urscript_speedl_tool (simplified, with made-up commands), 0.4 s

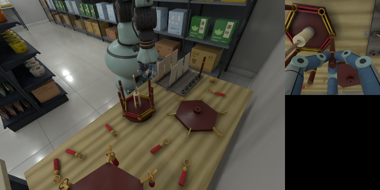R 3 374 522, 1 100 0, 97 -1 23, 8, tips 0 -12 146, 10 6 146, -10 6 146. Base. Camera 562, -5 69 72, 100 8 0

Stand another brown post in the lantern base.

speedl(in_tool([0.000, 0.000, 0.005, 0.00, 0.00, 0.00]), a=5)
rq_move(255)
set_thumb([0.000, 0.000, 0.000])
set_index([0.000, 0.000, 0.000])
set_middle([0.000, 0.000, 0.000])
set_base([0.000, 0.000, 0.000])
